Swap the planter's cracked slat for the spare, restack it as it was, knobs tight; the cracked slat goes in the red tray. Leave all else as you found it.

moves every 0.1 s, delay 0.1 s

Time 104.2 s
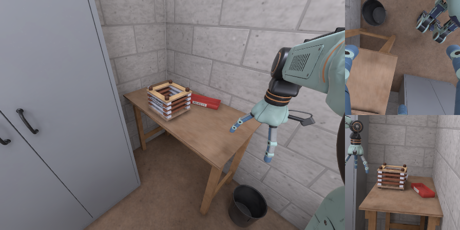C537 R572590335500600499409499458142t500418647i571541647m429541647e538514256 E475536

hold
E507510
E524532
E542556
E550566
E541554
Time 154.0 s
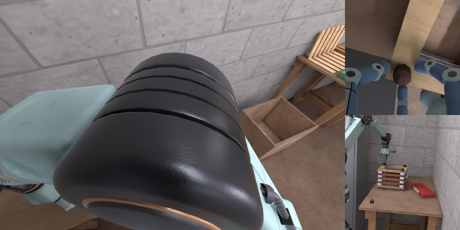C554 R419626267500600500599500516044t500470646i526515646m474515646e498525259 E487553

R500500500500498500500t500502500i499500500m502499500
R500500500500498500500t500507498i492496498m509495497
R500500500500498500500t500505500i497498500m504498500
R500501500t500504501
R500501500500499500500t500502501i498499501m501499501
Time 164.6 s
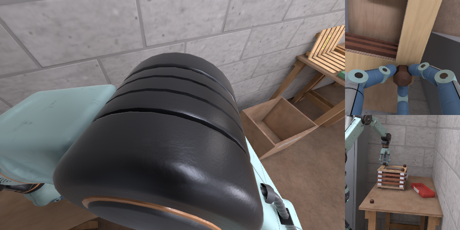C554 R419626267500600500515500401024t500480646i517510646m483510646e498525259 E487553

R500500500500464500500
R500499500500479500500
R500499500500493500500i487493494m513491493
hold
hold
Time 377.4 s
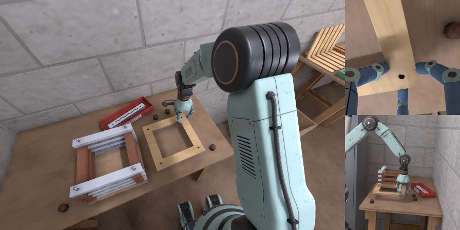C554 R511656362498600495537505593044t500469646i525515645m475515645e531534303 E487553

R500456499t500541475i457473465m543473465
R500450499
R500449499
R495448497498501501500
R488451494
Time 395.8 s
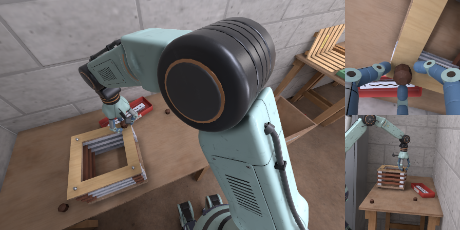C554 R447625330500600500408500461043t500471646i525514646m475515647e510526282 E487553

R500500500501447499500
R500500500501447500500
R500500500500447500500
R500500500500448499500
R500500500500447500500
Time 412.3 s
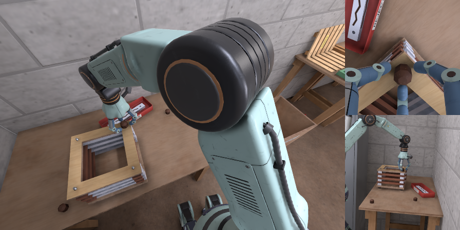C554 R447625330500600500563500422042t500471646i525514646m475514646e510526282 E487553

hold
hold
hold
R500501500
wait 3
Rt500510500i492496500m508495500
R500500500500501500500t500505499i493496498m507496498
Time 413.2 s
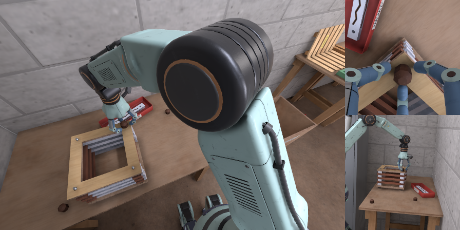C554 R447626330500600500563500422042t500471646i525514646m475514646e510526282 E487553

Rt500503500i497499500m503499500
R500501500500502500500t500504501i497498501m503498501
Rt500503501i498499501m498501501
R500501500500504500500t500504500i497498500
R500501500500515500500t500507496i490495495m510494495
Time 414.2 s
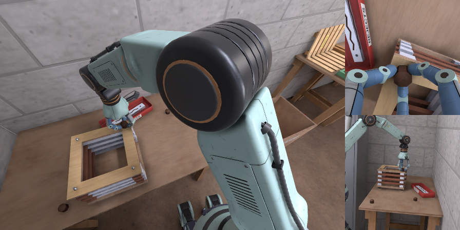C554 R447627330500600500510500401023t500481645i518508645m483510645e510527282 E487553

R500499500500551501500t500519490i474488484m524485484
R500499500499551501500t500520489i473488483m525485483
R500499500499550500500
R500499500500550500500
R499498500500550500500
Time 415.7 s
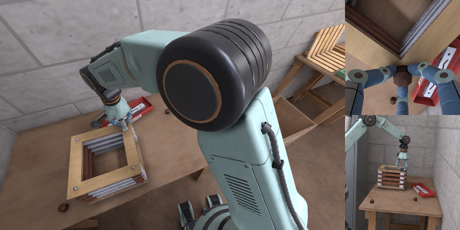C554 R447627330500600500469500595022t500481645i517508645m483510645e510527282 E487553

R500498501500549501500
R500498501500548501500
R501499501500545500500
R501499500500541500500i473490483m525483482
R500499500500537500500
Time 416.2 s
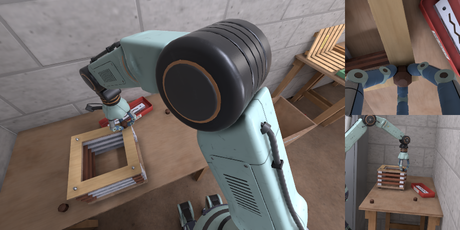C554 R447627330500600500547500588022t500481645i517508645m483510645e510527282 E487553

R501499500500532500500
R501499500500527500500t500517492i475492486m522484485
R501499500500523500500t500519490i472490483m524482482
R501499500500517500500
R501499500500510500500i472491483
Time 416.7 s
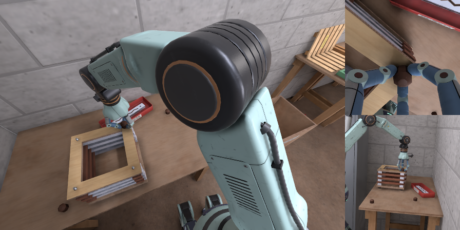C554 R447627330500600500587500549022t500481645i517508645m484510645e510527282 E487553

hold
hold
R500499500500508500500
R500499500500517500500
R501499500500520501500
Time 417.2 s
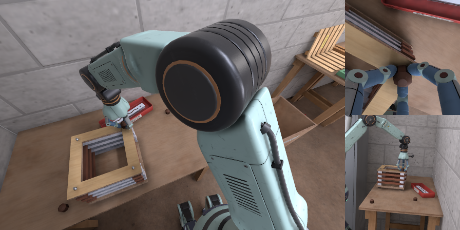C554 R447627330500600500593500537022t500481645i517508645m484510645e510527282 E487553

R501499500500518501500
R500499500500511500500
hold
R500499500500501500500
R500499500500501500500t501519490i471492483m524481482
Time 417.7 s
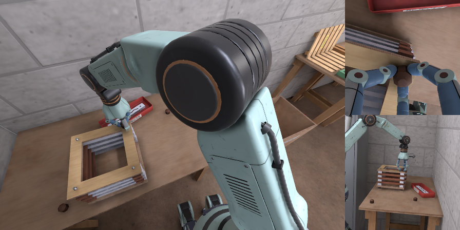C554 R447627330500600500599500513022t500481645i517508645m484510645e510527282 E487553

hold
Rt501514493i477494488m519486488
R501498500t500505498i492498497m507495497
Rt500499500i501500500m499500500
R500498500t500497500i503502500m497502500
R500497500t500496500i504503500m496502500
Rt500482500i515511500m485509500
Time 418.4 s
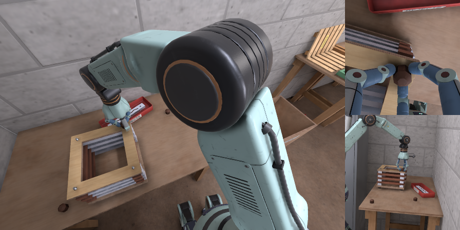C554 R447626330500600500599500513029t500478646i520509646m480512646e510526282 E487553

R500497500t500476500i519513500m479511500
R500489500t500482501i515511501m484509501
R500479500500499500500
R501468500500493500500
R503463502500485500500
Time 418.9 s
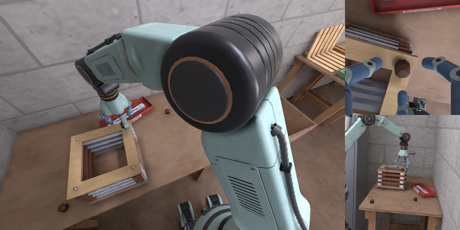C554 R447619330500600500599500514072t500456647i538522647m462522647e511525281 E487553

R509471510500474500500
R517484520500466499500
R523496528500463499500
R526506530500462499500
R525515529500462500500
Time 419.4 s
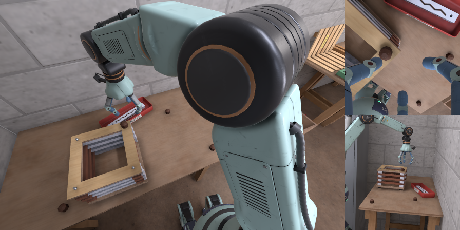C554 R456610341500600500572500570072t500456647i538522647m462522647e517524282 E487553

R524521527501461500500
R522526526501462499500
R521530525501462499500
R521531525500462500500
R521530524500462500500
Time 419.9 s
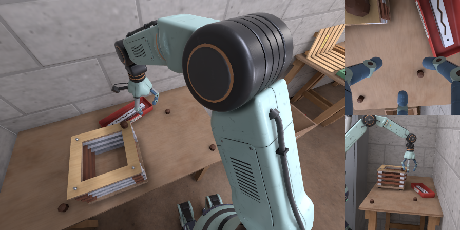C554 R469624356500600499507501600072t500456647i538522647m462522647e518529291 E487553

R521531524501462500500
R520530523501462499500
R520531524501462499500
R520531524501462500500
R521531524500462500500
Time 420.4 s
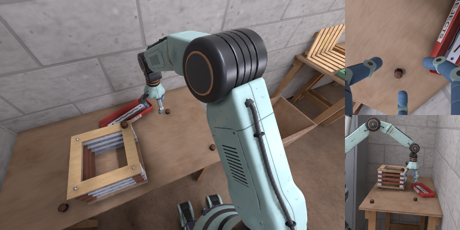C554 R479640367500600500446500584072t500456647i538522647m462522647e519535300 E487553

R521530524500463499500
R519527522501465499500
R517526520501468500500
R513519515501476500500
R508512510501484500500
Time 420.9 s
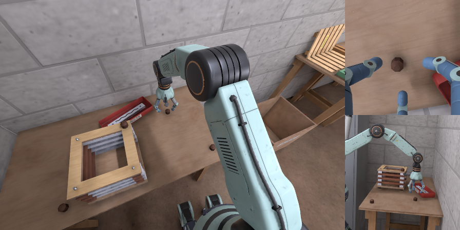C554 R489655379500600499406500534072t500456647i538522647m462522647e520546310 E487553

R504507505501491500500
R502504503500495500500
hold
hold
hold
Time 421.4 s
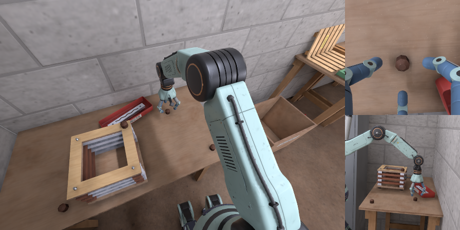C554 R491658381500600500402500522072t500456647i538522647m462522647e521550313 E487553

R500510500t500512500i490494500m510494500
R500520500
R500524500t500513500i489494500m510494500
R500521500t500513500i489494500m511494500
R500512500t500513500i489494500m511494500
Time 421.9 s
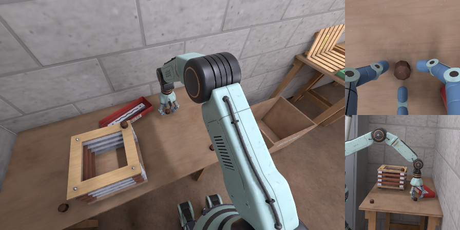C554 R491666381500600500402500522048t500469647i528516647m472516647e520553315 E487553

R500504500t500506500i490494500m510494500
Rt500505500i495497500m505497500
Rt500503499i497498499m502498499
Rt500507497i493496496m507496496
Rt500510495i488493493m512493493
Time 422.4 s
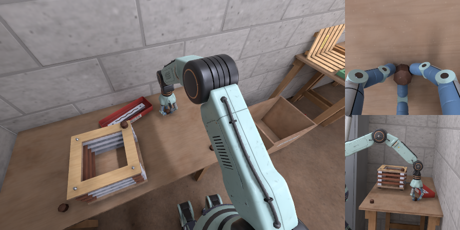C554 R491668381500600500402500522028t500479647i519511647m481511647e520555316 E487553

Rt500511495i487492493m513492493
Ri488493494
Rm512493494
hold
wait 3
R500490500
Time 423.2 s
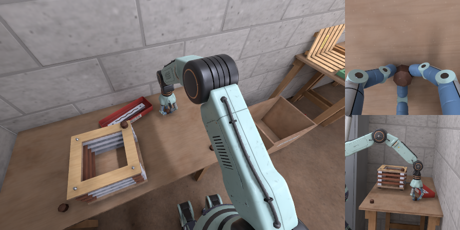C554 R491668381500600500402500522024t500481646i517510646m482510646e520555316 E487553

R499478499500499500500
R494468495500493500500
R487462489500487500500
R479460483500479500500m513494495
R473461479500473499500
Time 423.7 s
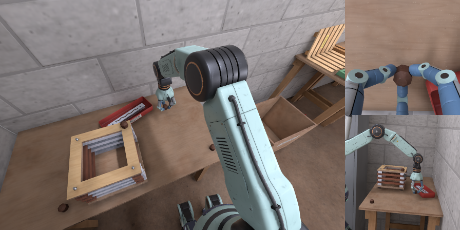C554 R487653378500600500400500508024t500481646i517510646m482510646e520547311 E487553

R471462478500471499500
R471463478500471500500
R471462478499470500500
R471462478499471500500
R471462478500471500500
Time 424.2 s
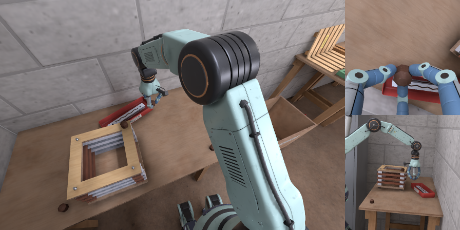C554 R469630365500600500414500449024t500481646i517510646m482510646e516535298 E487553

R471463478500471500500
R471463477500470500500
R471464478500471500500
R469466476499469500500
R466471474499468499500
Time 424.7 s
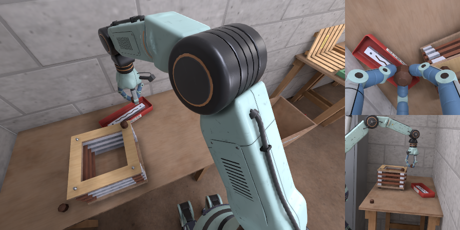C554 R453610353500600500455500411024t500481646i517510646m482510646e512530289 E487553

R462481471500467500500
R460493470500467500500
R459503470500467500500
R459512470500469500500
R461516471500470500500
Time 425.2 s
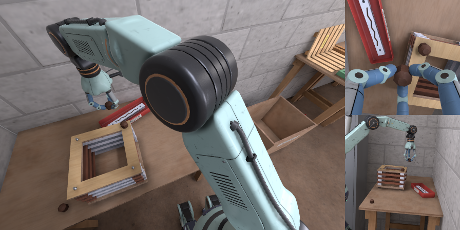C554 R434606338500600500510500400024t500481646i517510646m482510646e504533285 E487553

R461518470500470500500
R460517470499471501500
R461517471499472501500t500511496i488494495m513494494
R465516473500474501500
R469515476500477500500
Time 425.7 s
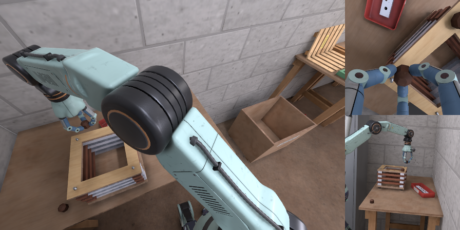C554 R412616321500600500561500421024t500481646i517510646m483511646e490541281 E487553

R476511482500482500500
R483507489500488501500
R491503494500494501500
R496502497500497500500
hold
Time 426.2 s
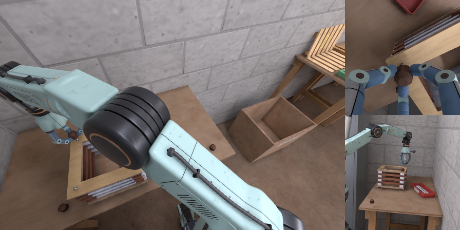C554 R402620314500600500579500439024t500481646i517511646m483511646e482549278 E487553

hold
R501500500500500501500
hold
hold
R499505500
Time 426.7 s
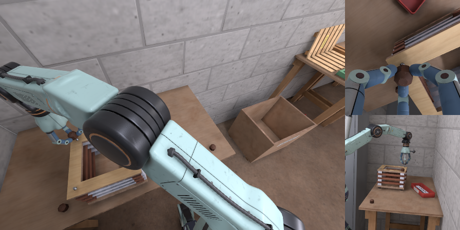C554 R402620314500600500579500439024t500481646i517511646m483511646e482548278 E487553

R498510501
R499511501
R500509500
R500508500
R500507500500502500500
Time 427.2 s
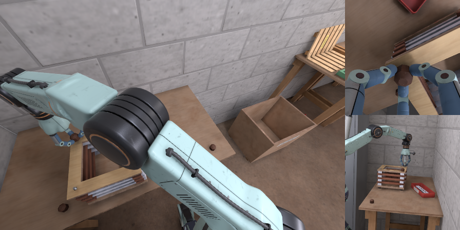C554 R402625314500600500579500439024t500481646i517511646m483511646e481550278 E487553

R500504500500515500500t500510495i487494494m512492494
R500501500500529500500
R500502500499542500500
R500502500499550500500
R500501500499552500500
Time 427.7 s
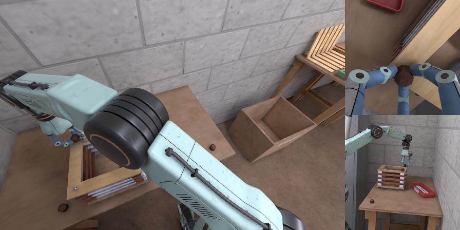C554 R402626314499600500541500409024t500482645i518511646m483512646e481550279 E487553

R499501499499554500500
R499501499499554500500
R499501499500553500500
R498501500500553500500
R498501500499554500500t500509496i486495494
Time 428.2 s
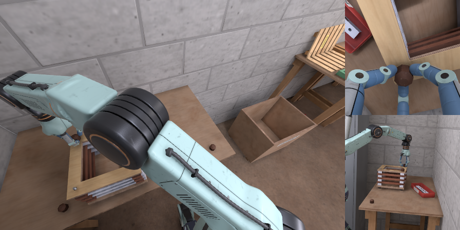C554 R402626314500600501446500416024t500482646i518511646m483511646e481550278 E487553

R498501500499555500500
R498501500499554501500
R498501500500553501500
R498501500500553501500i485496494m511495495
R498501500500553501500
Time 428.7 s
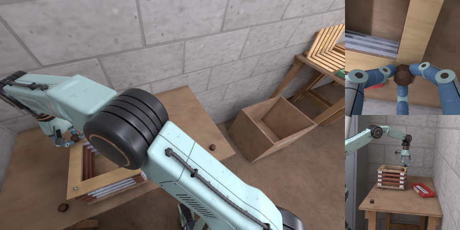C554 R402626314500600500400500503024t500481646i518510646m483510646e481550279 E487553

R498501501499554500500
R498501501499554500500
R498501501500553501500
R498501501500553501500
R498501501500554501500
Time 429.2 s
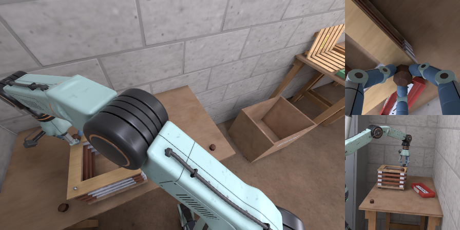C554 R402626314500600500457500590024t500481646i517510646m483509646e481550279 E487553

R498501502500554501500
R498501502500553500500
R498501502500553500500i488495494m513497494
R498501502500552501500
R499501502500546501500
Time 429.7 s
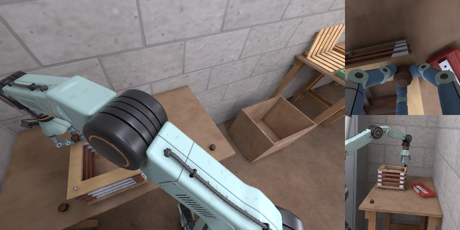C554 R402626314501600500546500589024t500481646i516511646m482509646e480551279 E487553

R499501502500536501500
R499501502500522500500
hold
Ri489493495m514496495
hold
